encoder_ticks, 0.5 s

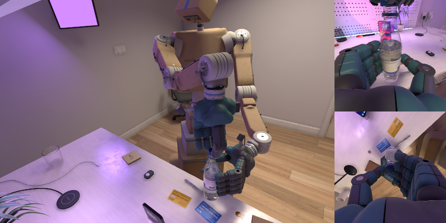R joints 71 8 48 14 -112 -162, 705 -131 257, 4 0 -100, -100 4 -4, 22, tips 0 -26 180, 43 22 183, 14 22 183, -14 22 183, -43 21 183. L joints 41 -3 41 88 -51 -7, 700 -119 113, 41 -90 -16, -91 -42 0, 53, tips 0 41 179, 43 -37 183, 14 -37 183, -14 -37 183, -43 -37 183. Torso joints 507. Camera 1176 -299 639, -90 5 -44, 9 99 -8
2857,2136,2597,2213,773,202,22,0,-26,180,43,22,183,14,22,183,-14,22,183,-43,21,183,2518,2010,2514,3051,1467,1965,53,0,41,179,43,-37,183,14,-37,183,-14,-37,183,-43,-37,183,507

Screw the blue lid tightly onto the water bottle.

2848,2134,2600,2210,779,202,7,0,-23,179,43,21,183,14,21,183,-14,21,183,-43,20,183,2518,2011,2513,3053,1466,1964,37,0,19,174,43,-25,181,14,-25,181,-14,-25,181,-43,-24,181,507
